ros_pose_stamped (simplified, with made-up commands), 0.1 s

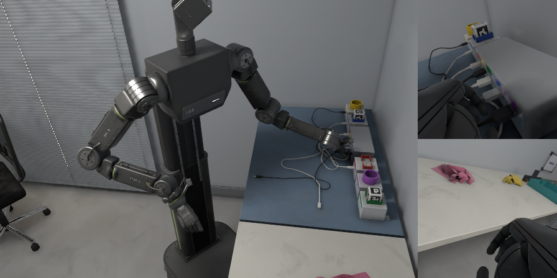R 315 -197 105, 6 34 -94, 98 -17 0, 10, tips 14 23 91, 14 56 92, 5 37 62, -8 34 55, -18 33 50. L 338 612 30, 32 29 -90, 68 -74 0, 9, tips 14 -23 91, 15 -55 91, 5 -36 62, -8 -34 55, -18 -33 50. Base. Camera 1139 -626 1152, -69 43 -58, 58 81 -9
right_pose: {position: {x: 0.3153, y: -0.1966, z: 0.1055}, orientation: {x: -0.754, y: -0.633, z: -0.134, w: 0.113}}
right_gripper: {position: 0.0104}
right_thumb: {thumb_x: 0.0142, thumb_y: 0.0231, thumb_z: 0.0907}
right_index: {index_x: 0.0144, index_y: 0.0556, index_z: 0.0916}
right_middle: {middle_x: 0.0054, middle_y: 0.0366, middle_z: 0.0622}
right_ring: {ring_x: -0.0081, ring_y: 0.0337, ring_z: 0.0554}
right_little: {little_x: -0.0183, little_y: 0.0332, little_z: 0.0497}
left_pose: {position: {x: 0.3380, y: 0.6116, z: 0.0301}, orientation: {x: -0.909, y: -0.353, z: -0.205, w: 0.082}}
left_gripper: {position: 0.0094}
left_thumb: {thumb_x: 0.0142, thumb_y: -0.0235, thumb_z: 0.0907}
left_index: {index_x: 0.0149, index_y: -0.0546, index_z: 0.0911}
left_middle: {middle_x: 0.0054, middle_y: -0.0364, middle_z: 0.0624}
left_ring: {ring_x: -0.0084, ring_y: -0.0336, ring_z: 0.0551}
left_little: {little_x: -0.0178, little_y: -0.0330, little_z: 0.0500}
base: {forward: 0.0000, left: 0.0000, turn_left: 0.000}

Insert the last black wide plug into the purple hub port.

right_pose: {position: {x: 0.3153, y: -0.1962, z: 0.1056}, orientation: {x: -0.754, y: -0.633, z: -0.134, w: 0.112}}
right_thumb: {thumb_x: 0.0143, thumb_y: 0.0232, thumb_z: 0.0914}
right_index: {index_x: 0.0143, index_y: 0.0557, index_z: 0.0916}
right_middle: {middle_x: 0.0054, middle_y: 0.0367, middle_z: 0.0624}
right_ring: {ring_x: -0.0083, ring_y: 0.0340, ring_z: 0.0547}
right_little: {little_x: -0.0181, little_y: 0.0332, little_z: 0.0494}
left_pose: {position: {x: 0.3320, y: 0.6039, z: 0.0444}, orientation: {x: -0.910, y: -0.351, z: -0.205, w: 0.081}}
left_gripper: {position: 0.0118}
left_thumb: {thumb_x: 0.0141, thumb_y: -0.0233, thumb_z: 0.0908}
left_index: {index_x: 0.0138, index_y: -0.0576, index_z: 0.0921}
left_middle: {middle_x: 0.0054, middle_y: -0.0367, middle_z: 0.0629}
left_ring: {ring_x: -0.0086, ring_y: -0.0338, ring_z: 0.0548}
left_little: {little_x: -0.0174, little_y: -0.0330, little_z: 0.0499}
base: {forward: 0.0001, left: 0.0002, turn_left: 0.000}
